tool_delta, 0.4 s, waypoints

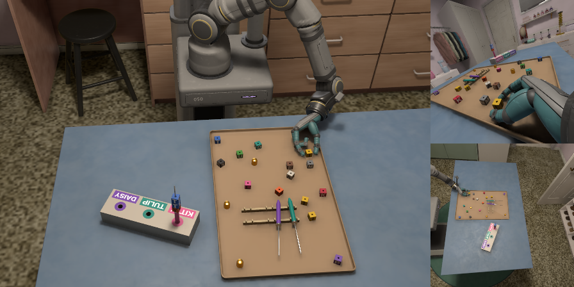R 257 998 950, 15 45 -88, -99 0 -17, 13, tips 13 21 105, 13 57 105, 5 36 62. Base. Camera 1852, 0 71 70, 100 0 0

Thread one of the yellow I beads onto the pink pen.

R500500500500500500490t500507500i500493500m500501499 B500500500
